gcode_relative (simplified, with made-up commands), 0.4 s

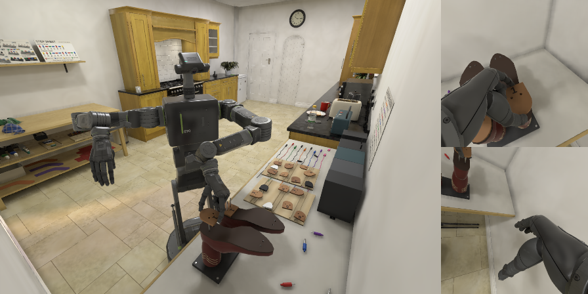R 299 -399 325, 0 0 -100, 100 1 0, 96, tips 15 -12 123, 21 106 124, 4 106 125, -13 107 122, -28 104 102. L 575 -71 257, 26 -39 -88, -84 -54 -1, 47, tips 15 -5 124, 15 -89 125, 6 -45 63, -10 -42 56, -22 -41 51. Base. Camera 1094 -216 778, -85 30 -44, 34 94 0

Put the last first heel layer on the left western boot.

T2 G91 G1 X-0.8 Y0.0 Z-28.9 A0.2 B-0.5 C0.0 S31.8
